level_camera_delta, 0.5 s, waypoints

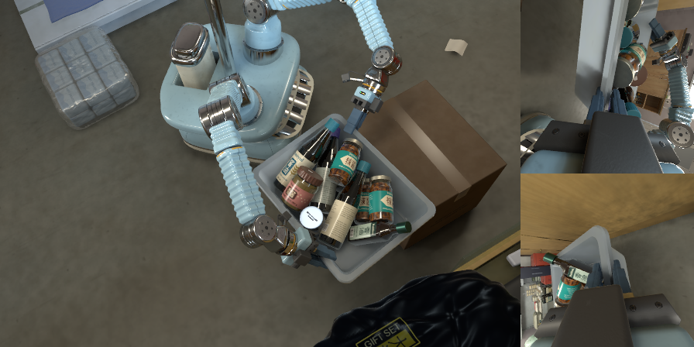R 39 1245 375, 75 64 -14, -62 63 -46, 23. L 132 1236 766, -50 50 -71, -42 -85 -31, 16. Camera 1738, -10 89 45, 99 11 0

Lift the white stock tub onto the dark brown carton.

R680483589500484499477 L626485590498485500484
